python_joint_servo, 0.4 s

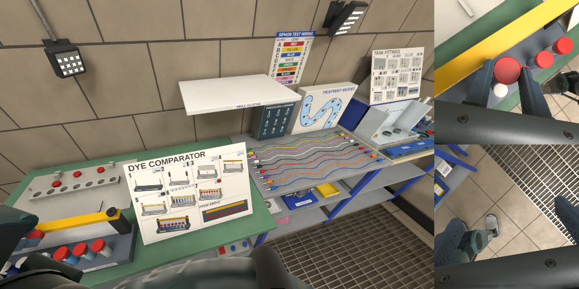R joints -67 48 20 135 -149 52 -152, 201 -369 863, 33 1 -94, -2 -100 -1, 110. L joints 80 145 -112 116 121 -44 -69, 138 529 991, 51 -18 -84, -31 -95 1, 31. Torso joints 501. Base. Head 15 40. Camera 111 21 1438, 74 20 -64, 26 -97 0
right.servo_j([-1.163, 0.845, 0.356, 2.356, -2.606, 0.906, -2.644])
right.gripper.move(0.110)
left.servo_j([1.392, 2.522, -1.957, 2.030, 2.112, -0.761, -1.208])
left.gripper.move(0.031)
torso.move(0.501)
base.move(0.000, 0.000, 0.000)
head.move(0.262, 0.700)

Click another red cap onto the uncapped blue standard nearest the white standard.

right.servo_j([-1.165, 0.845, 0.358, 2.355, -2.605, 0.904, -2.645])
left.servo_j([1.400, 2.453, -2.092, 1.911, 2.226, -0.770, -1.534])
left.gripper.move(0.000)
